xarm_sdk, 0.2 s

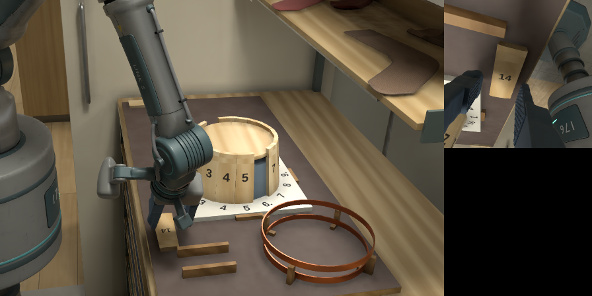R 380 -181 60, -14 49 -86, -99 -7 12, 48. Base. Camera 332 -1103 701, 16 87 -46, 99 -16 5
arm.set_servo_cartesian([380.3, -180.6, 60.4, 171.8, 29.6, -89.8])
arm.set_gripper_position(455)
base.move(0.0, 0.0, 0.0)

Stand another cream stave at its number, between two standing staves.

arm.set_servo_cartesian([379.2, -181.8, 59.2, 171.4, 28.9, -89.9])
base.move(0.0, -0.2, 0.0)
